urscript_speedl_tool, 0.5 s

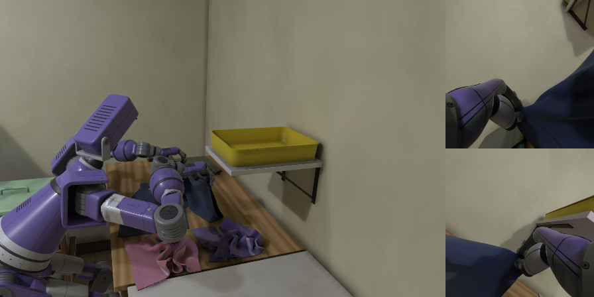R -38 544 1256, 57 79 23, 73 -62 30, 0, tips 17 47 121, 23 60 126, 4 55 125, -12 50 122. L -191 617 1643, 56 80 23, -74 60 -30, 0, tips 12 -47 120, 21 -60 125, 3 -61 126, -13 -54 122. Base. Camera 731, 1 30 95, 100 -4 0

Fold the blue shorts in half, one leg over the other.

speedl(in_tool([0.001, -0.004, -0.011, 0.01, 0.01, 0.00]), a=5) # right
rq_move(255) # right
set_thumb([0.000, 0.000, 0.000]) # right
set_index([0.000, 0.000, 0.000]) # right
set_middle([0.000, 0.000, 0.000]) # right
set_ring([0.000, 0.000, 0.000]) # right
speedl(in_tool([0.000, 0.004, -0.005, 0.00, 0.00, 0.00]), a=5) # left
rq_move(255) # left
set_thumb([0.000, 0.000, 0.000]) # left
set_index([0.000, 0.000, 0.000]) # left
set_middle([0.000, 0.000, 0.000]) # left
set_ring([0.000, 0.000, 0.000]) # left
set_base([0.000, 0.000, 0.000])
